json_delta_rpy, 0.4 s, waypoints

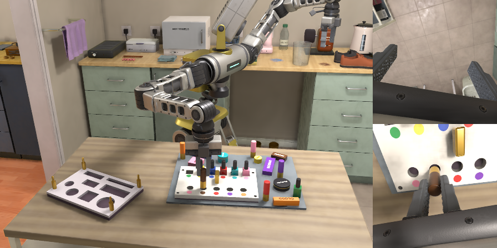R 353 -576 89, 0 0 -100, 80 60 0, 18. L 381 398 326, 0 0 -100, 0 100 0, 110. Base. Camera 964 -1427 738, -57 71 -42, 79 61 -2

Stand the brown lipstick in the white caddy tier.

{"right": {"position": {"x": 0.1, "y": 1.2, "z": -2.8}, "rotation": {"roll": 0.0, "pitch": -0.1, "yaw": 0.0}, "grip": 0.12}, "left": {"position": {"x": -0.1, "y": 0.0, "z": 0.0}}}
